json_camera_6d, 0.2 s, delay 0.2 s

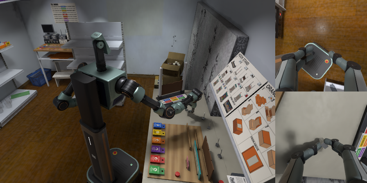R 450 171 1572, -7 66 75, -49 -68 55, 15, tips 0 -7 144, 12 15 145, -12 37 147. L -459 255 1715, -29 88 37, 11 -35 93, 39, tips 0 29 146, 12 -28 146, -12 -28 147. Base. Camera 1878, -3 -84 -55
{"right": {"position": [0.450, 0.171, 1.572], "rotation": [-0.870, 0.330, -0.366, -0.488, -0.678, 0.550], "gripper": 0.015, "thumb": [0.000, -0.007, 0.144], "index": [0.012, 0.015, 0.145], "middle": [-0.012, 0.037, 0.147]}, "left": {"position": [-0.459, 0.255, 1.715], "rotation": [-0.950, -0.311, -0.006, 0.109, -0.351, 0.930], "gripper": 0.039, "thumb": [0.000, 0.029, 0.146], "index": [0.012, -0.028, 0.146], "middle": [-0.012, -0.028, 0.147]}, "base": [0.000, 0.000, 0.000]}

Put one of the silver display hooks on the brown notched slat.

{"right": {"position": [0.449, 0.159, 1.576], "rotation": [-0.885, 0.306, -0.350, -0.461, -0.679, 0.572], "gripper": 0.000, "thumb": [0.000, 0.003, 0.140], "index": [0.012, 0.004, 0.141], "middle": [-0.012, 0.037, 0.147]}, "left": {"position": [-0.459, 0.255, 1.715], "rotation": [-0.950, -0.311, -0.006, 0.109, -0.351, 0.930], "gripper": 0.040, "thumb": [0.000, 0.029, 0.146], "index": [0.012, -0.028, 0.146], "middle": [-0.012, -0.028, 0.147]}, "base": [0.000, 0.000, 0.000]}
